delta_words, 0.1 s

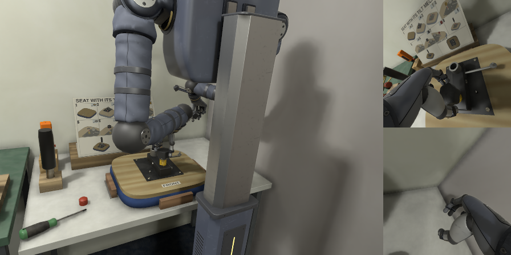R 52 368 1287, 0 100 0, 45 0 89, 41, tips 15 19 124, 24 75 125, 6 75 125, -10 40 66, -22 39 59. L -85 423 928, 0 100 0, 79 0 -61, 61, tips 15 -8 124, 24 -85 126, 6 -85 125, -10 -40 66, -21 -39 60. Base. Camera 589, 3 31 95, 100 -8 0

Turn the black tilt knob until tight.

R left 1 near 1 tipaway 0 close 1t500501500m500500500r500500499l500500500 L right 0 tipaway 0 close 3t500497500i500503500m500503500r500500500l500500499 B500500500
